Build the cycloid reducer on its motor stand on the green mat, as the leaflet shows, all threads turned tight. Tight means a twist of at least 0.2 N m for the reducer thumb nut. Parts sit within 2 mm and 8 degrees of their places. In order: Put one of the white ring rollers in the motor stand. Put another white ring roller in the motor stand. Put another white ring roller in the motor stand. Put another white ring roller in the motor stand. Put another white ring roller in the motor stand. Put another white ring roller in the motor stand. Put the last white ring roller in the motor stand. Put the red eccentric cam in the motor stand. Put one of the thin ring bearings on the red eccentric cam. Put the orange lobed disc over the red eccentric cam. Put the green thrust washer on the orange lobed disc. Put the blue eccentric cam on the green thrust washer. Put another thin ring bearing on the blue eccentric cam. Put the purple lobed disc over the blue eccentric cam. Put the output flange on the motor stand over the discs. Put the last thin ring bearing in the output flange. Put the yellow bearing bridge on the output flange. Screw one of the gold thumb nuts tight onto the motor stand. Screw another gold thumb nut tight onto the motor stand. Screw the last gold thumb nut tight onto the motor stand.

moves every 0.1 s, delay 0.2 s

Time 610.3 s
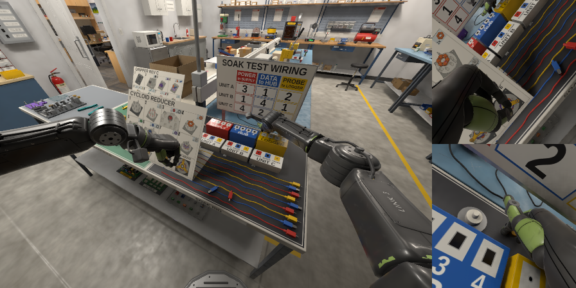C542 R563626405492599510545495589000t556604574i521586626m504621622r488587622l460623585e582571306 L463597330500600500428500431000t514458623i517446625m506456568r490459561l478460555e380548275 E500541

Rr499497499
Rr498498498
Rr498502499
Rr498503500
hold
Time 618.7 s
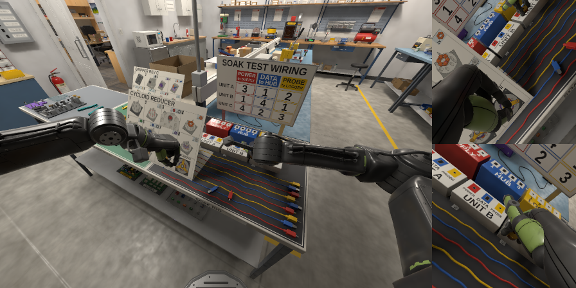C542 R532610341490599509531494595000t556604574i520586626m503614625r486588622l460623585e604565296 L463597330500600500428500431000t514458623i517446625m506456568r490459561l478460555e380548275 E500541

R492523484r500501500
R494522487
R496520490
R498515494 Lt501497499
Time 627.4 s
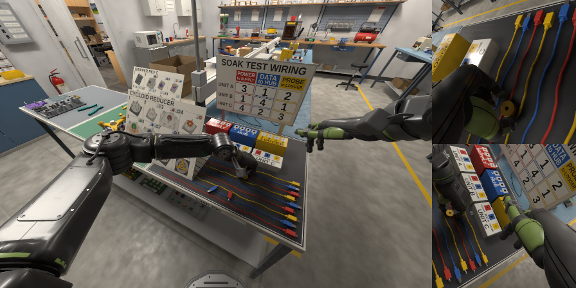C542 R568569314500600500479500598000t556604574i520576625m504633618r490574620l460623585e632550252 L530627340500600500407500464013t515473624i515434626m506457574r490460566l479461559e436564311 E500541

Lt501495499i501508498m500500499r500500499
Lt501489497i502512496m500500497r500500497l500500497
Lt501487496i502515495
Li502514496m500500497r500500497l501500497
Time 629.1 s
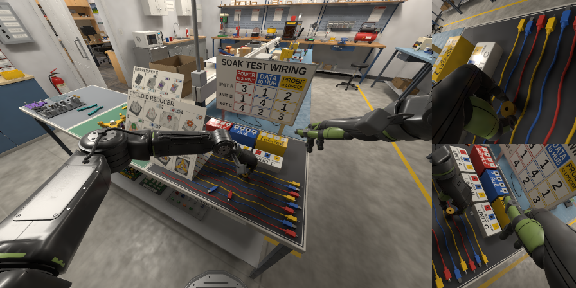C542 R568569314500600500479500598000t556604574i520576625m504633618r490574620l460623585e632550252 L530623340500600500407500464011t515472624i515437626m506456563r490459557l479459552e435561311 E500541

hold
hold
hold
L491492495500497500500
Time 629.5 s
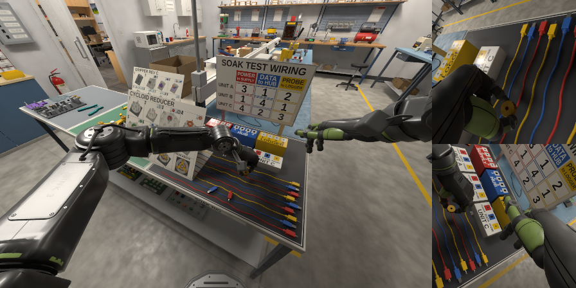C542 R568569314500600500479500598000t556604574i520576625m504633618r490574620l460623585e632551252 L530620340500600500407500464011t516471624i515436626m506455563r490457556l478458551e435559311 E500541

L482486491500493500500
L476482489500491500500
L474480488500491500500
L473480488500490500500
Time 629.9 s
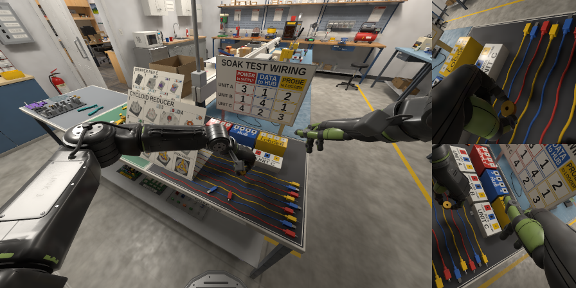C542 R567569314500600500479500598000t556604574i520576625m504633618r490574620l460623585e632551252 L525616337500600500409500458011t516471624i515436626m506455563r490457556l478458551e431557310 E500541

L473482489500489500500t500487497e477485492
L473484490500489500500e477486491
L473487491500489500500e480490491
L474489493500489500500e481493491
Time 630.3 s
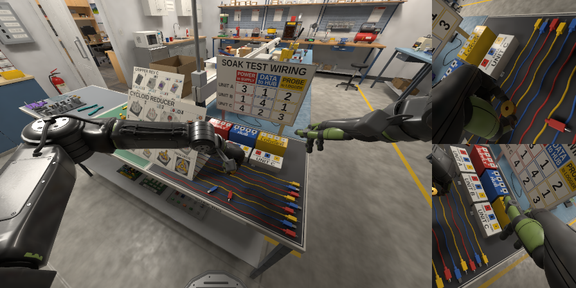C542 R568569314500600500479500598000t556604574i520576625m504633618r490574620l460623585e632551252 L514608333500600500417500444011t516471624i515436626m506455563r490457556l478458551e420551307 E500541

L474491495500489500500e483495491
L474492496499488500500e482494490
L475493496499489500500
L476493495500489501500
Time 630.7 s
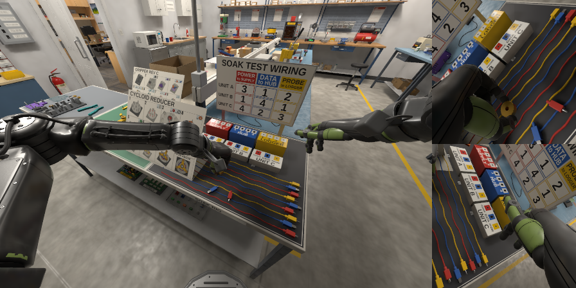C542 R568569314500600500479500598000t556604574i520576625m504633618r490574620l460623585e632551252 L503604330500600501428501430011t516472624i515437626m506455563r490457556l478458551e410547303 E500541

R499498499 L475493496500488501500
L475493496500489500500
L475493496500489500500
L475493496500489500500
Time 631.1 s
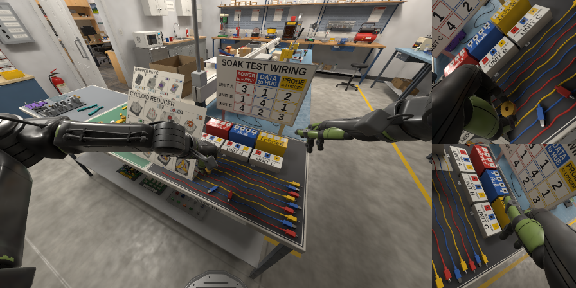C542 R568569314500600500479500598000t556604574i520576625m504633618r490574620l460623585e632551252 L492601329500600500442500419011t516472624i515437626m506455563r490457556l478458551e403545298 E500541

L475494496500489500500
L479495497500490500500
L484496497500492500500
L491497498
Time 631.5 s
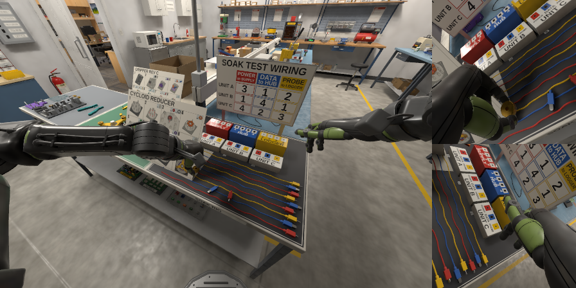C542 R568569314500600500479500598000t556604574i520576625m504633618r490574620l460623585e632551252 L482599327500600500456501410011t516472624i515437626m506455563r490457556l478458551e396545293 E500541

hold
hold
L500499499500500501500
hold
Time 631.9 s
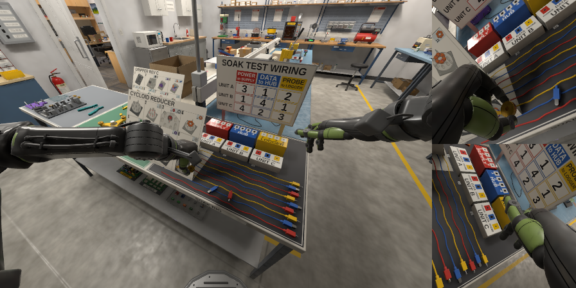C542 R568569314500600500479500598000t556604574i520576625m504633618r490574620l460623585e633551252 L479598327500600500461501408011t516472624i515437626m506455563r490457556l478458551e393545290 E500541

hold
hold
B501503499
B502508498
B503515496
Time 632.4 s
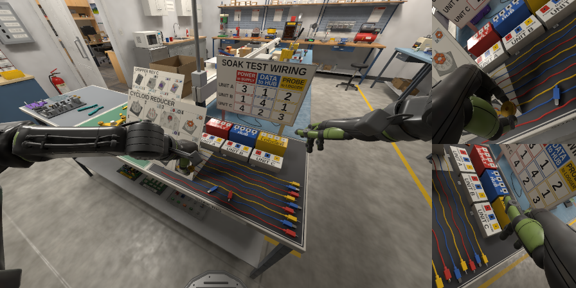C542 R568569314500600500479500598000t556604574i520576625m504633618r490574620l460623585e632551252 L479598327500600500461500408011t516472624i515437626m506455563r490457556l478458551e393544291 E500541

B505521495
B507526493
B508532491
B509537490
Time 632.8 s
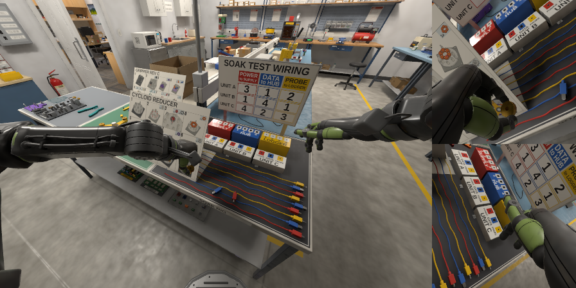C542 R567569314500600500479500598000t556604574i520576625m504633618r490574620l460623585e633551253 L478598327499600500461500408011t516472624i515437626m506455563r490457556l478458551e393545290 E500541

B510542489
B512546488
B513551486
B514555485
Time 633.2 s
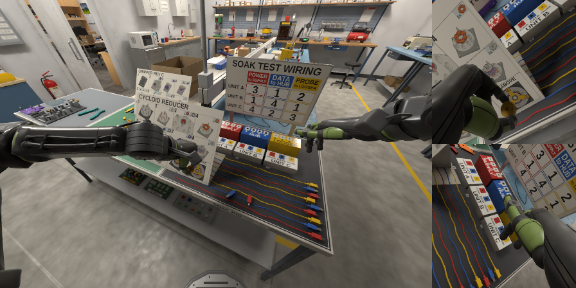C542 R567569314500600500479500598000t556604574i520576625m504633618r490574620l460623585e634551253 L478598327499600500461500408011t516472624i515437626m506455563r490457556l478458551e395544290 E500541

B515558485
B516561484
B516563483
B517566482
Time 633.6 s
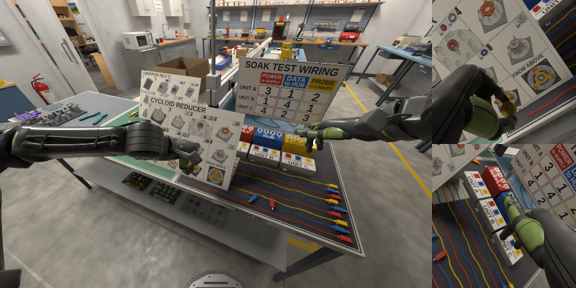C542 R568569314500600500479500598000t556604574i520576625m504633618r490574620l460623585e635551253 L478598327500600500461500408011t516472624i515437626m506455563r490457556l478458551e396544289 E500541

B518567482
B518569481
B518569481
B518570481
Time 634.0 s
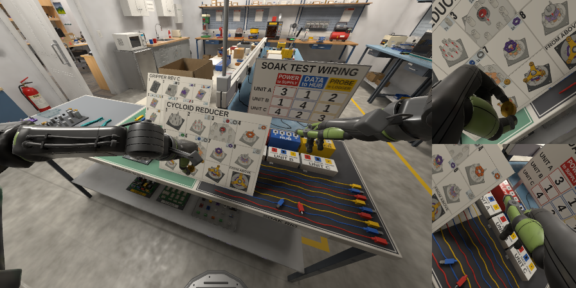C542 R568569314500600500479500598000t556604574i520576625m504633618r490574620l460623585e636551253 L479598327499600500461500408011t516472624i515437626m506455563r490457556l478458551e396544289 E500541

B518569482
B517568482
B517567482
B517566482
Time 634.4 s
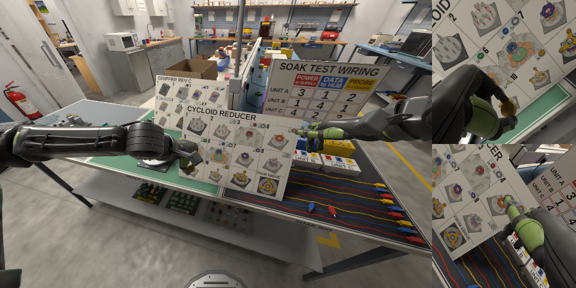C542 R568569314500600500479500598000t556604574i520576625m504633618r490574620l460623585e636551252 L479598327500600500461500408011t516472624i515437626m506455563r490457556l478458551e397544289 E500541

B517563483
B515559484
B514556485
L501498498500500500500 B514553486
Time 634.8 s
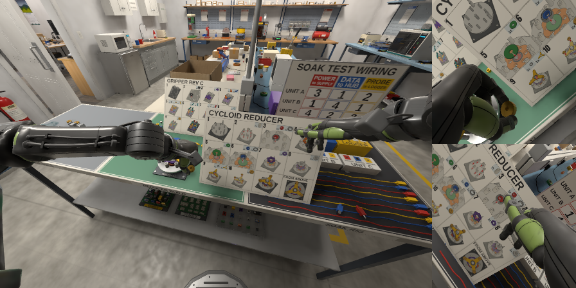C542 R568569314501600500479500598000t556604574i520576625m504633618r490574620l460623585e636551252 L479598327500600500461500408011t516472624i515437626m506455563r490457556l478458551e397544289 E500541

Le500496499 B513549487
B511544488
B510540489
B508534491
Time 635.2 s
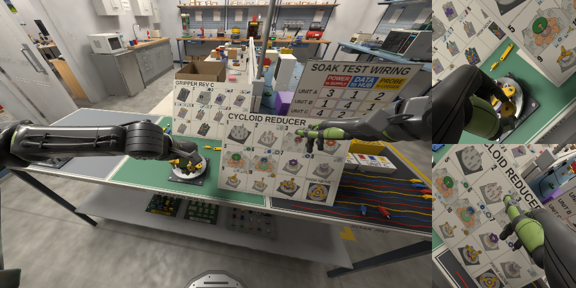C542 R568569314500600500479500598000t556604574i520576625m504633618r490574620l460623585e635551252 L479598327500600500461500408011t516472624i515437626m506455563r490457556l478458551e396544289 E500541

B507529492
B506523494
B505518495
B503512497
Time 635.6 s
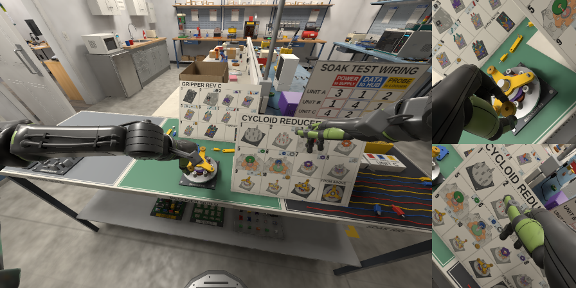C542 R568569314501600500479500598000t556604574i520576625m504633618r490574620l460623585e635551252 L479598327500600500461500408011t516472624i515437626m506455563r490457556l478458551e395543290 E500541

B501506498
Lt500486496i502513496
hold
hold
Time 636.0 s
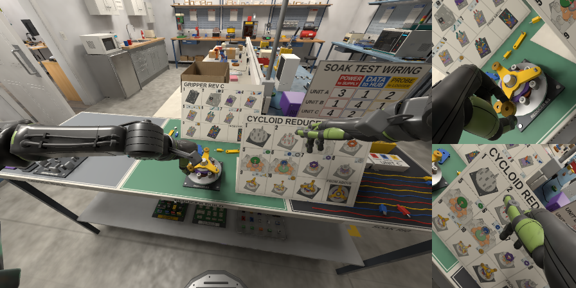C542 R568569314501600500479500598000t556604574i520576625m504633618r490574620l460623585e633551252 L479598327500600500461500408011t516472624i515437626m506455563r490457556l478458551e394543290 E500541

hold
hold
hold
hold
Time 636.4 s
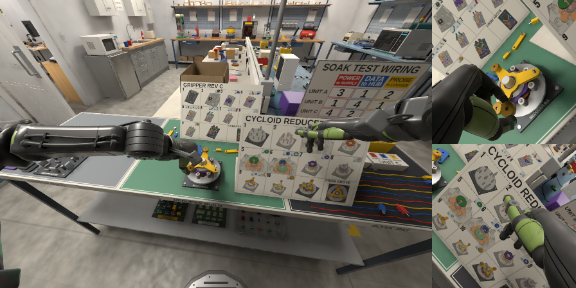C542 R568569314500600500479500598000t556604574i520576625m504633618r490574620l460623585e632551252 L478598327500600500461500408011t515471624i515436626m506455563r490457556l478458551e393543291 E500541

hold
L503499500500496500500
L507499502500492500500
L509500503500490500500
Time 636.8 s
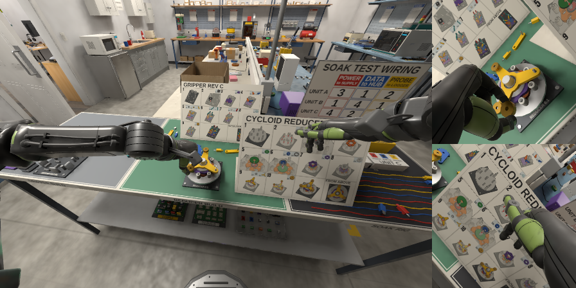C542 R568569314500600500479500598000t556604574i520576625m504633618r490574620l460623585e633551252 L479598327500600500462500408011t515471624i515436626m506455563r490457556l478458551e393543291 E500541

L509500502500489500500
L509500502500488500500
L509500502501488500500
L509500502501489500500
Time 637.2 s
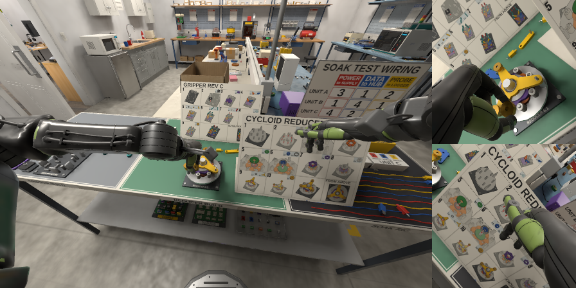C542 R568569314500600500479500598000t556604574i520576625m504633618r490574620l460623585e632551252 L483598328500600500477500403011t515471624i515436626m506455563r490457556l478458551e400543295 E500541

L509500502500489500500t502486496
L510499503500488500500
L510499503500489500500
L509500502500489499500e520496508
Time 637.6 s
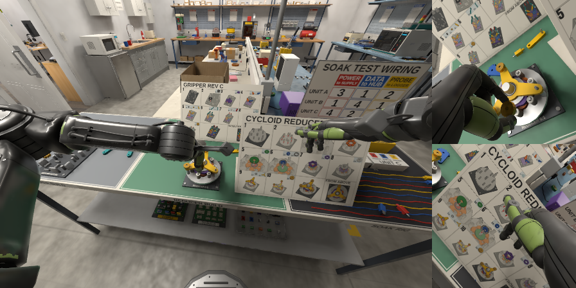C542 R568569314500600500479500598000t556604574i520576625m504633618r490574620l460623585e632551252 L487599330500600500494500400011t515471624i515436626m506455563r490457556l478458551e408542301 E500541

L509500502500489499500
L508499502500489500500
L509500502500488500500
L509500503500488500500
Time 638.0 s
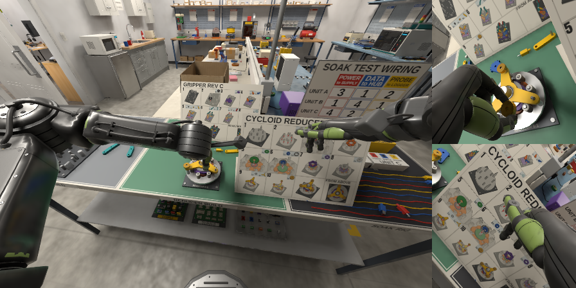C542 R568569314500600500479500598000t556604574i520576625m504633618r490574620l460623585e632551252 L492599332500600500512500401011t516471624i515436626m506455563r490457556l478458551e417541305 E500541

L509500503500489500500
L509500502501489500500
L508501502501489500500
L507503502500489500500
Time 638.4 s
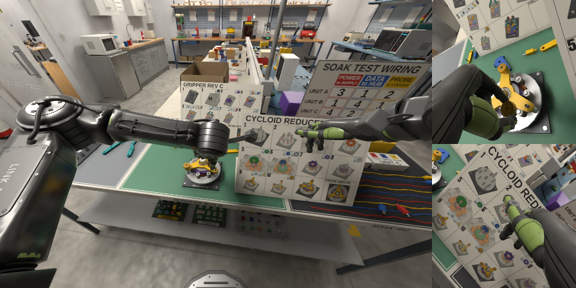C542 R568569314500600500479500598000t556604574i520576625m504633618r490574620l460623585e632551252 L496599333500600500529500404011t516471624i515436626m506455563r490457556l478458551e426541308 E500541

L505506502500489500500
L503506502500491500500
L502506501500492500500
L501505501500494500500
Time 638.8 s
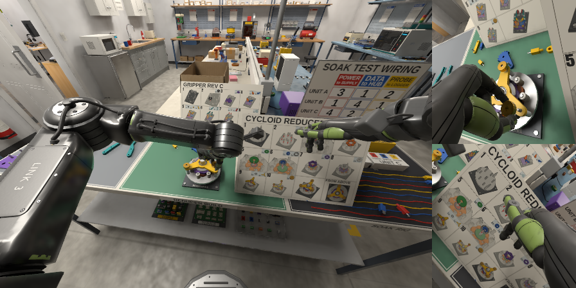C542 R568569314500600500479500598000t556604574i520576625m504633618r490574620l460623585e632551252 L499602335500600500545500410011t516471624i515436626m506455563r490457556l478458551e434543310 E500541

L501504500500495499500
hold
L500500499
hold
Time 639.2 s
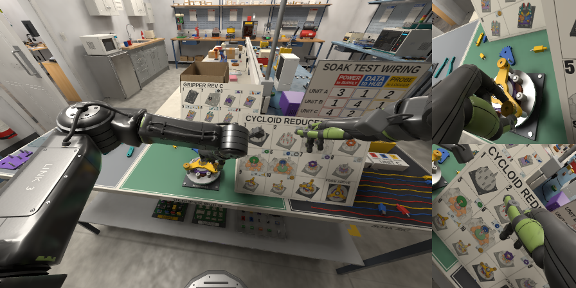C542 R568569314500600500479500598000t556604574i520576625m504633618r490574620l460623585e632551252 L500604335500600500552500415011t516471624i515436626m506455563r490457556l478458551e437545311 E500541

L499499499
hold
hold
hold
L498498499
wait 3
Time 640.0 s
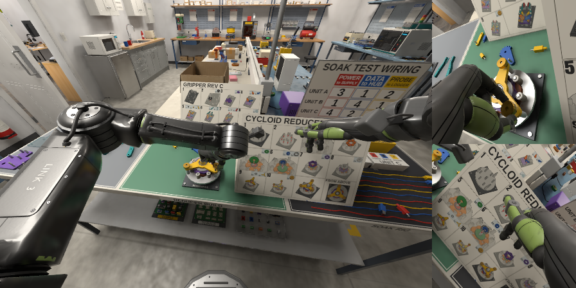C542 R568569314500600500479500598000t556604574i520576625m504633618r490574620l460623585e632551252 L500604335500600500552500415011t516471624i515436626m506455563r490457556l478458551e437545311 E500541

L499502499500499500500e502498500
L498506500
L498505500
L497503499
L497501499
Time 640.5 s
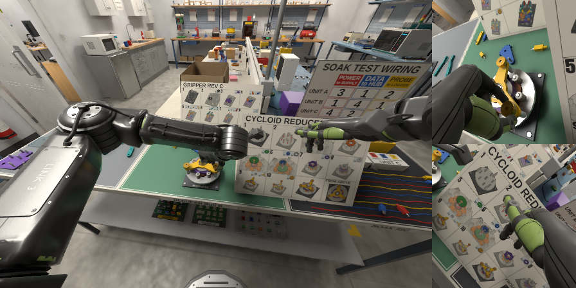C542 R568569314500600500479500598000t556604574i520576625m504633618r490574620l460623585e632551252 L499606336500600500553500415011t516471624i515436626m506455563r490457556l478458551e438545311 E500541

L498501499
L498501499
L499501499
hold
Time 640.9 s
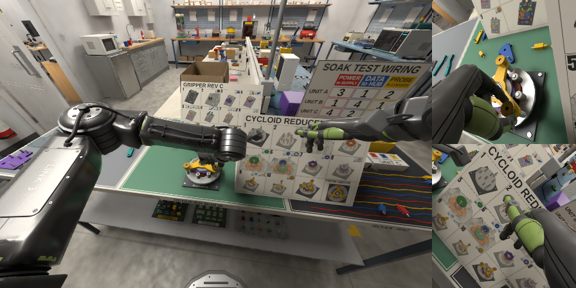C542 R568569314500600500479500598000t556604574i520576625m504633618r490574620l460623585e632551252 L499607336500600500553500415011t516471624i515436626m506455563r490457556l478458551e437546311 E500541

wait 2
L499500499
L499501499
L499501499
L499501499
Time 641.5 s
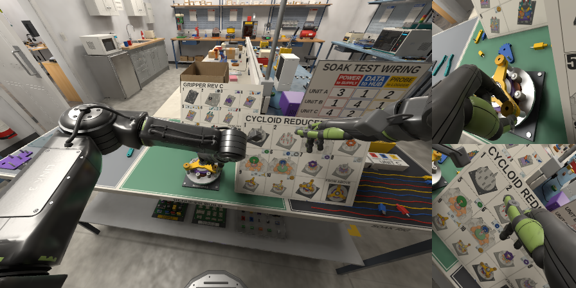C542 R568569314500600500479500598000t556604574i520576625m504633618r490574620l460623585e632551252 L499607336500600500553500415011t516471624i515436626m506455563r490457556l478458551e437546311 E500541

hold
L499500499500503500500
L499500500500521500500
L499500500500537500500
